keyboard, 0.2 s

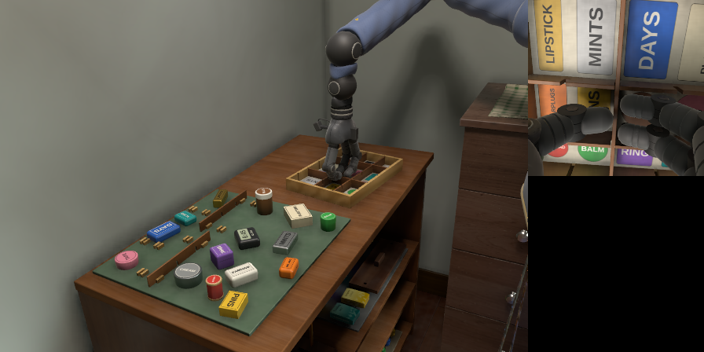R 183 565 1245, -2 100 -1, 65 2 76, 5, tips 0 -14 159, 15 13 161, -15 13 161. Camera 597, -3 40 91, 100 7 0

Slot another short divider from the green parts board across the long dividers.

> r3 s1 x1 middle 0 0 -1
